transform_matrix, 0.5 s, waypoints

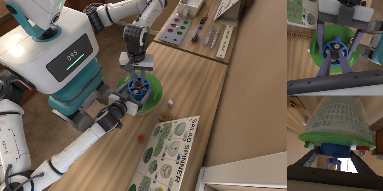R 369 110 153, -5 92 -39, -100 -6 0, 109. L 369 113 193, 0 0 -100, -92 -39 0, 29. Base. Camera 594 -219 745, -26 44 -86, 87 49 -1
right matrix: 0.021 -0.998 -0.053 0.369 -0.388 -0.057 0.920 0.110 -0.921 0.001 -0.389 0.153; gripper: 0.109
left matrix: 0.386 -0.923 0.001 0.369 -0.923 -0.386 0.003 0.113 -0.002 -0.002 -1.000 0.193; gripper: 0.029
base: 0.000 0.000 0.000

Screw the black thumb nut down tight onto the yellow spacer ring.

right matrix: 0.023 -0.998 -0.052 0.369 -0.408 -0.057 0.911 0.109 -0.913 0.000 -0.409 0.146; gripper: 0.099
left matrix: -0.590 -0.807 -0.004 0.368 -0.807 0.590 0.003 0.113 0.000 0.005 -1.000 0.192; gripper: 0.027
